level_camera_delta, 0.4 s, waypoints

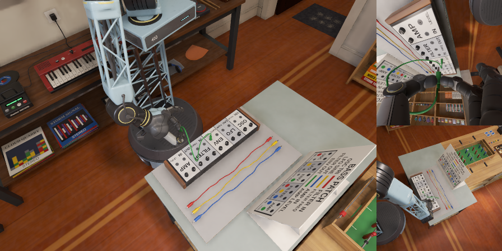R -74 780 516, 61 77 18, -27 -1 96, 4, tips 0 -16 158, 30 94 176, 0 11 160, -30 95 176. Base. Camera 1787, -5 82 57, 100 6 0

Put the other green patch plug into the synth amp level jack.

R465505439503513492496t500517489i500500500m500472480r500500500 B500500500
